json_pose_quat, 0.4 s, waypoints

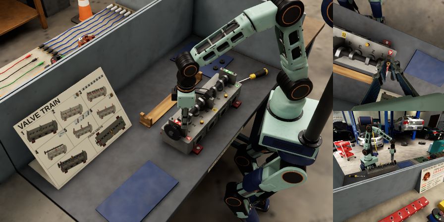R 395 258 171, -1 0 -100, -33 94 0, 16. Base. Camera 159 1109 1140, 24 -65 -72, -94 -34 0
{"arm": {"position": [0.395, 0.258, 0.171], "rotation": [0.005, 0.168, -0.986, 0.000], "gripper": 0.016}, "base": [0.000, 0.000, 0.000]}

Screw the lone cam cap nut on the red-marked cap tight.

{"arm": {"position": [0.394, 0.258, 0.171], "rotation": [0.004, 0.575, -0.818, -0.003]}}
